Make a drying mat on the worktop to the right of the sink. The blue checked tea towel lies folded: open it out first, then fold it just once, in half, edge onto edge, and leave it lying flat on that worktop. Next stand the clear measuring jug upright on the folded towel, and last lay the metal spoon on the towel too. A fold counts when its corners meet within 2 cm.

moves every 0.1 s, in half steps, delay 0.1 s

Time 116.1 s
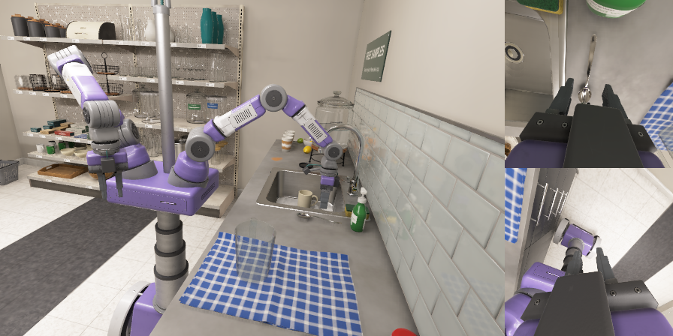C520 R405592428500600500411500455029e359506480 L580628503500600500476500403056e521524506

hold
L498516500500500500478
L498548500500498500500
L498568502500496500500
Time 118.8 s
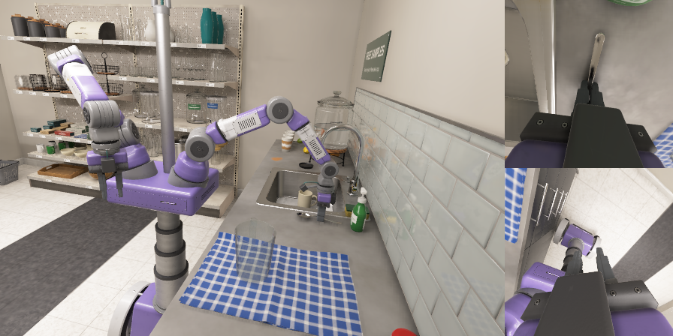C520 R405592428500600500411500455029e359506479 L580646503500600500479500402007e527534506

L484444449500508500500e474458484
L474460419500524500500
L470484396500540500500
L466496383500546500500
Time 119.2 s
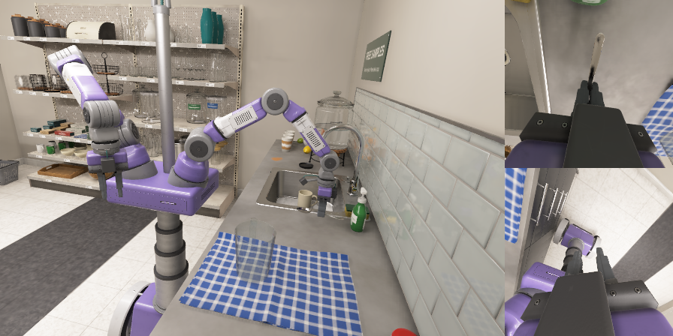C520 R405592428500600500411500455029e359506479 L576636492500600500470500405007e522526502

L464500381500546500500
L464498383500546500500
L464498383500548502500
L466498383500548500500
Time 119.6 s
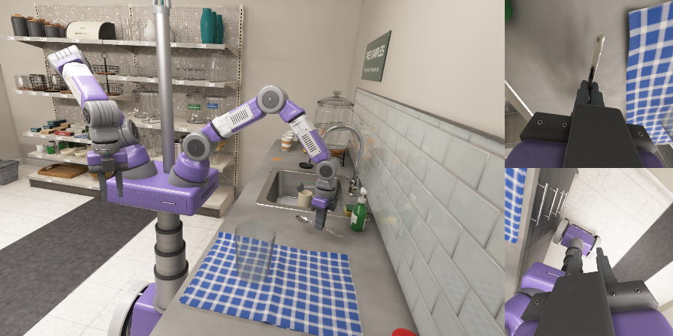C520 R405592428500600500411500455029e359506480 L568636466500600500439500421007e520525491

L466500383500546500500e499518457
L464500383500546500500
L464500383500546500500
L464500385500546500500
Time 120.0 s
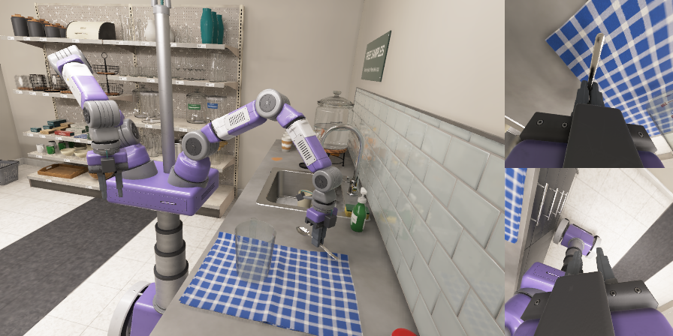C520 R405592428500600500411500455029e359506480 L561635440500600500414500448007e519529481

L467506391498542500500
L474528411498528500500
L482546436500514500500
L489548466
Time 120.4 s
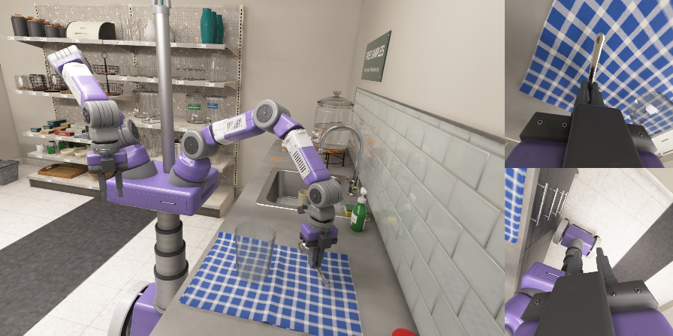C520 R405592428500600500411500455029e359506480 L553638416500600500403500476007e518538469

L496540485
L501522496
L500506500
hold
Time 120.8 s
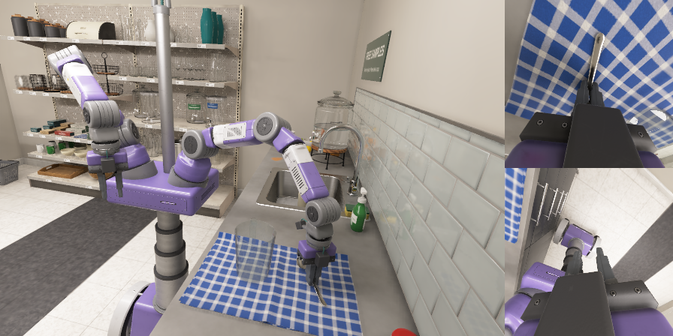C520 R405592428500600500411500455029e359506480 L552646411500600500402500478007e519546464

hold
L500500500500500500527
hold
hold
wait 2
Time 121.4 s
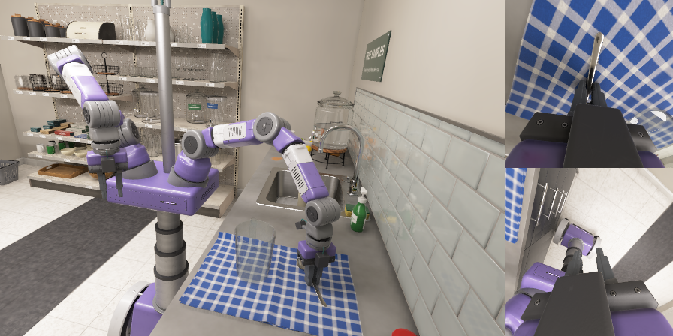C520 R405592428500600500411500455029e359506479 L552646411500600500402500478021e519546464

hold
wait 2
L500494500
L500462500
L500426502
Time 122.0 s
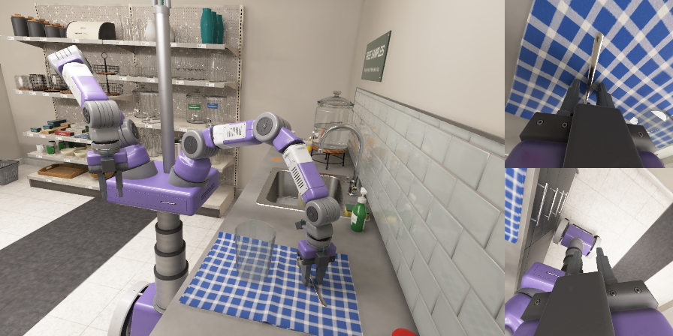C520 R405592428500600500411500455029e359506479 L552646411500600500402500478034e519545464

L499410508
L499412518e489446531
L500418538e489440543
L501422559e482432552
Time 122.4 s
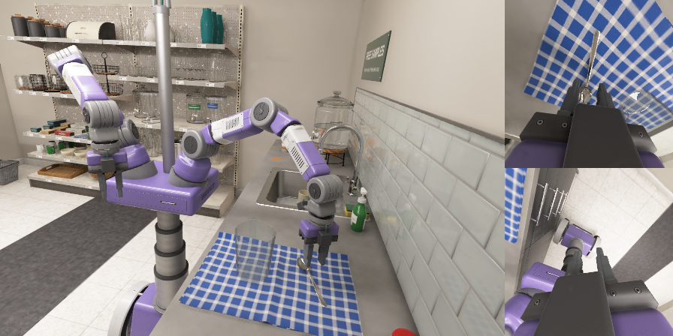C520 R405592428500600500411500455029e359506479 L552628413500600500402500478034e516534469

L499422573e475428557
L497424581
L497424583
L497424585
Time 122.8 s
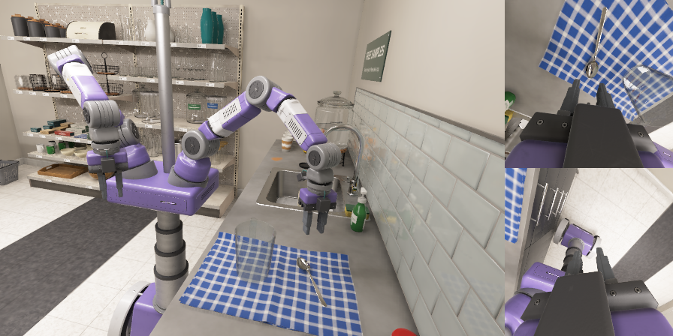C520 R405592428500600500411500455029e359506479 L552611429501600500402501478034e510518481

L499424585
L500430579
L499458546
L500488514
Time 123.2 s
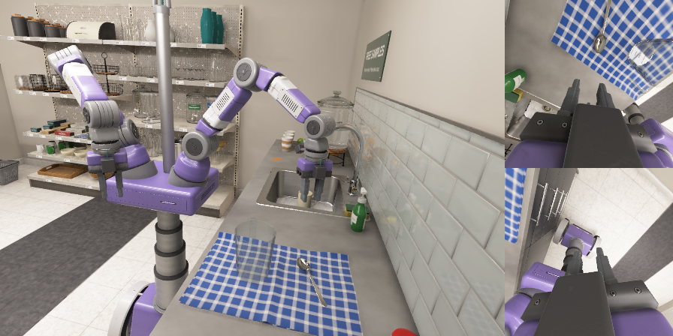C520 R405592428500600500411500455029e359506479 L551593448501600500403501478034e498504492

hold
hold
hold
hold
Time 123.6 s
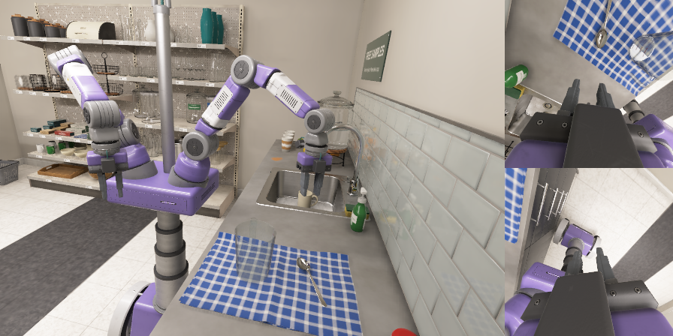C520 R406592428500600500411500455029e359506479 L551593449500600500402500478034e498504492

hold
L500500498
hold
L498500500
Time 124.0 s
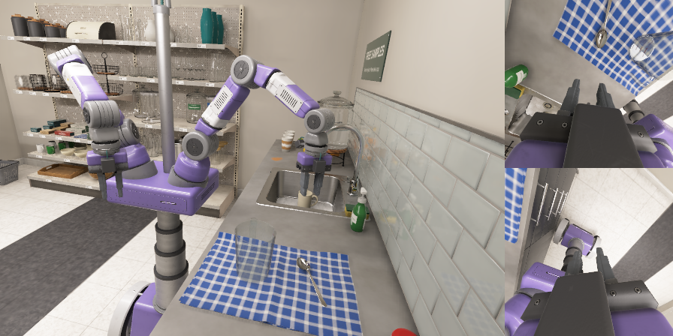C520 R405592428500600500411500455029e359506479 L551593449500600500402500478034e498504492

hold
hold
hold
hold
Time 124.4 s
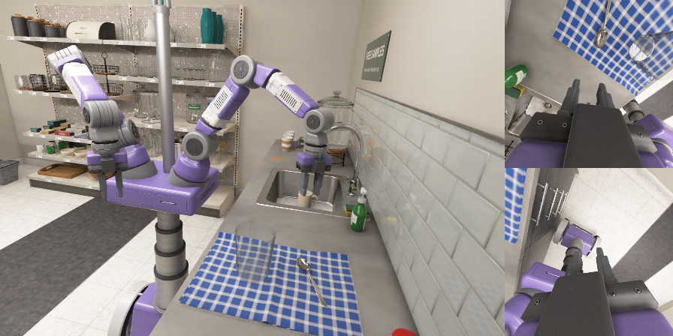C520 R405592428500600500411500455029e359506479 L551593449500600500402500478034e498504492

hold
hold
hold
hold
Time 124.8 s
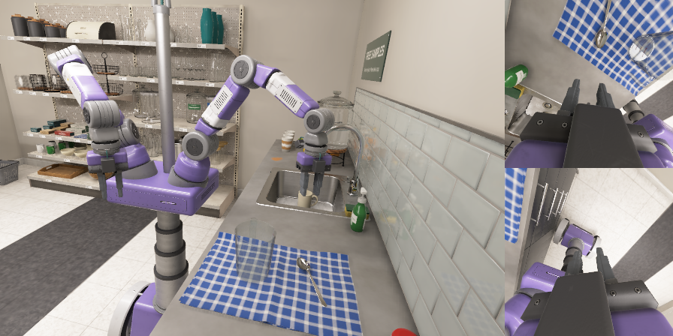C520 R405592428500600500411500455029e359506479 L551592449500600500402500478034e498504492

hold
hold
hold
hold
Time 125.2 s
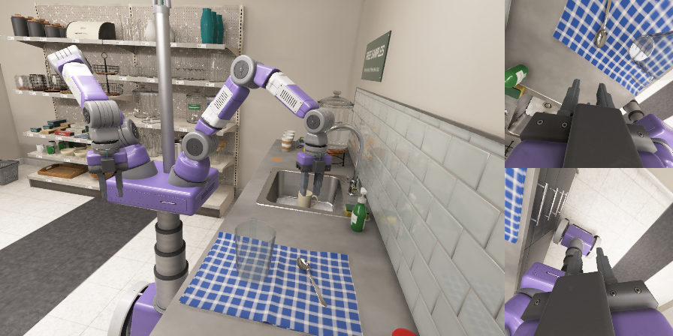C520 R405592428500600500411500455029e359506479 L551593449500600500402500478034e498504492

done
